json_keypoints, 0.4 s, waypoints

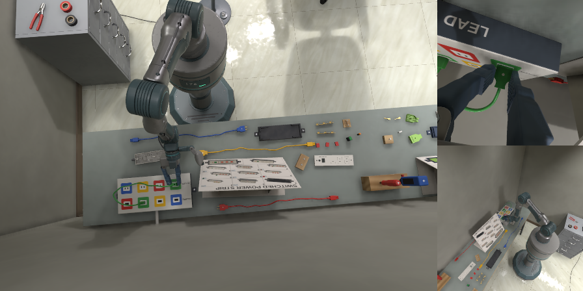R 631 -135 73, 84 -1 -54, 1 100 0, 28. Base. Camera 652 56 1307, -14 2 -99, 11 99 1
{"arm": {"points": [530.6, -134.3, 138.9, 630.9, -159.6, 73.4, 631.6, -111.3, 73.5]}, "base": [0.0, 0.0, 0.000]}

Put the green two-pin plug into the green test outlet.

{"arm": {"points": [533.3, -134.5, 144.8, 630.9, -155.2, 75.3, 631.6, -115.7, 75.7]}}
